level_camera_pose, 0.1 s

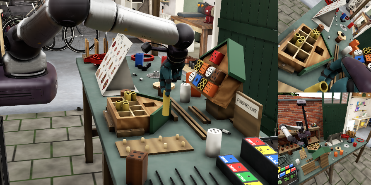R 101 368 1153, 0 100 0, -11 0 99, 16, tips 15 30 124, 24 61 125, 7 62 125, -10 41 57, -21 41 52. Base. Camera 561, 1 31 95, 100 -2 0
R525592538500600500489500599016t500500500i500500500m500500500r500500500l500500500 B500500500

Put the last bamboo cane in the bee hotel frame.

R509590551500600500484500599001t501511497i499494498m499495498r499501499
